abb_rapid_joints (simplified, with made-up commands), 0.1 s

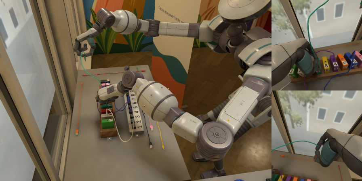R joints 111 38 -58 85 59 -73 57, 943 -154 297, 11 37 -92, 98 -16 6, 0, tips 24 45 134, 28 67 137, 9 55 79. L joints 103 41 -73 104 45 -67 81, 842 58 121, 11 -35 -93, -98 -17 -6, 0, tips 24 -47 134, 28 -67 137, 9 -56 78. Torso joints 370. Base. Camera 811 942 880, -12 -78 -61, -99 15 0
T_ROB_R: MoveAbsJ [110.6,38.0,-57.9,85.1,58.9,-72.7,57.4], v10, fine, tool0;
T_ROB_R: g_MoveTo 0.0;
T_ROB_R: Set_thumb [24.0,45.3,134.0];
T_ROB_R: Set_index [27.9,66.6,136.5];
T_ROB_R: Set_middle [9.0,55.2,79.4];
T_ROB_L: MoveAbsJ [103.3,41.0,-73.0,104.1,44.5,-66.6,81.4], v10, fine, tool0;
T_ROB_L: g_MoveTo 0.0;
T_ROB_L: Set_thumb [24.0,-47.0,133.9];
T_ROB_L: Set_index [27.5,-67.2,136.5];
T_ROB_L: Set_middle [8.8,-56.2,78.3];
Set_torso [370.2];
Set_base [0.0,0.0,0.0];

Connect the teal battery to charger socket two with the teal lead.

T_ROB_R: Set_thumb [27.8,70.4,118.3];
T_ROB_R: Set_index [32.7,42.5,118.4];
T_ROB_R: Set_middle [9.0,54.8,79.6];
T_ROB_L: MoveAbsJ [102.7,41.0,-73.1,104.0,43.8,-66.2,81.5], v50, fine, tool0;
T_ROB_L: Set_thumb [28.1,-71.6,118.1];
T_ROB_L: Set_index [32.9,-43.2,118.7];
T_ROB_L: Set_middle [8.8,-56.2,78.2];
Set_base [0.0,-0.1,0.0];
